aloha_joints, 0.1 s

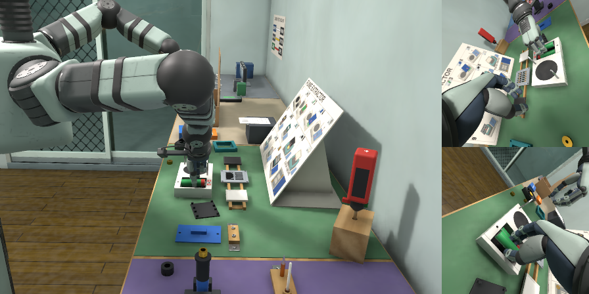R joints 115 56 43 125 24 5 -91, 414 -159 38, 2 -1 -100, 50 86 0, 14, tips 13 26 104, 20 53 105, 5 53 105, -8 35 47. L joints 120 18 44 89 12 -28 -79, 528 11 126, 0 0 -100, -20 98 0, 20, tips 12 -23 105, 20 -55 106, 5 -56 105, -9 -34 56. Torso joints 715. Base. Camera -9 -966 495, 49 79 -36, 85 -52 3
[2.090, 0.307, 0.772, 1.557, 0.212, -0.484, -1.375, 0.25, 0.012, -0.023, 0.105, 0.020, -0.055, 0.106, 0.005, -0.056, 0.105, -0.009, -0.034, 0.056, 2.004, 0.986, 0.748, 2.185, 0.416, 0.090, -1.586, 0.17, 0.013, 0.026, 0.104, 0.020, 0.053, 0.105, 0.005, 0.053, 0.105, -0.008, 0.035, 0.047, 0.715, 0.000, 0.000, 0.000]

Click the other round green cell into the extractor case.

[2.091, 0.307, 0.772, 1.558, 0.212, -0.484, -1.376, 0.25, 0.012, -0.023, 0.104, 0.020, -0.056, 0.105, 0.005, -0.056, 0.105, -0.009, -0.034, 0.056, 2.004, 0.987, 0.749, 2.186, 0.417, 0.090, -1.586, 0.19, 0.012, 0.026, 0.104, 0.020, 0.054, 0.105, 0.006, 0.054, 0.105, -0.008, 0.035, 0.048, 0.715, 0.000, 0.000, 0.000]
